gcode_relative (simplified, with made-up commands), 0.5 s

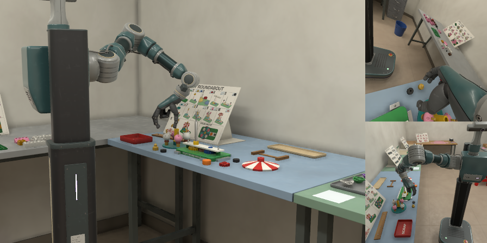R 186 -472 118, 0 -1 -100, 53 85 -1, 56, tips 15 12 124, 24 82 126, 6 83 125, -10 41 66, -21 39 59. Base. Camera -1556 307 424, 89 -44 -15, -44 -90 0

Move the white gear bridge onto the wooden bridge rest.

G91 G1 X-11.8 Y-38.8 Z51.7 A0.4 B-0.2 C-55.1 S56.4
